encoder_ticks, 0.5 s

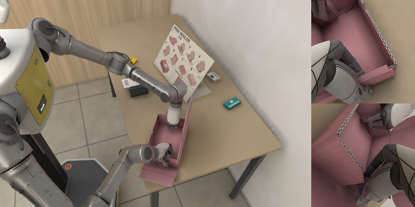R joints 28 34 -62 101 7 -48 7, 610 -90 835, 43 -21 -88, 46 89 2, 0, tips 18 42 122, 20 55 123, 7 50 66, -11 47 60. L joints 43 25 -47 76 63 -81 -56, 634 143 822, 3 33 -94, 16 93 34, 2, tips 16 -35 134, 18 -59 133, 7 -47 73, -11 -49 64. Torso joints 840. Base. Camera 519 -635 1884, 3 66 -75, 100 -4 0
2370,2433,1337,3199,2125,1504,2130,0,18,42,122,20,55,123,7,50,66,-11,47,60,2538,2329,1518,2910,2761,1122,1408,2,16,-35,134,18,-59,133,7,-47,73,-11,-49,64,840,0,0,2048

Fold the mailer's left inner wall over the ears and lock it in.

2368,2432,1337,3196,2124,1506,2131,0,22,71,106,26,32,104,7,49,68,-11,47,60,2543,2330,1532,2907,2786,1106,1413,3,16,-35,133,18,-60,133,7,-47,73,-11,-48,65,840,0,0,2048
